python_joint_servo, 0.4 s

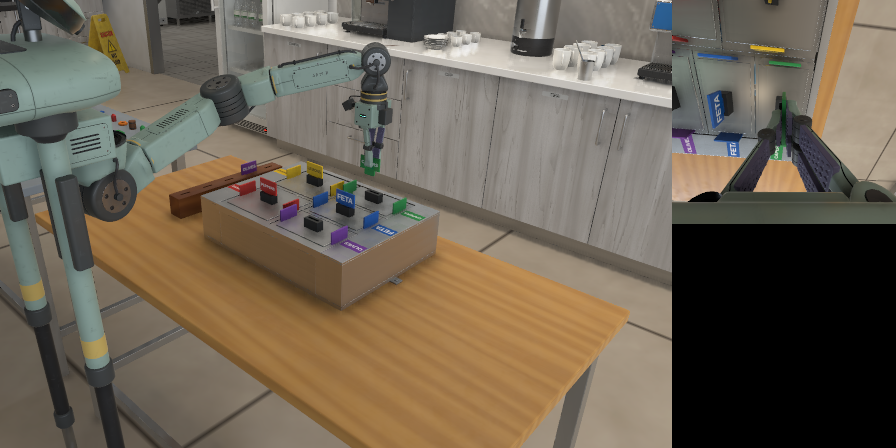R joints -10 109 86 54 -103 -104 37, 830 -207 226, 0 0 -100, 99 10 0, 3. Torso joints 603. Base. Camera -274 -1110 750, 66 61 -44, 68 -73 2
arm.servo_j([-0.170, 1.896, 1.504, 0.948, -1.803, -1.812, 0.652])
arm.gripper.move(0.003)
torso.move(0.603)
base.move(0.000, 0.000, 0.000)

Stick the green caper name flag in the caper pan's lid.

arm.servo_j([-0.153, 1.866, 1.502, 0.971, -1.785, -1.789, 0.696])
arm.gripper.move(0.000)
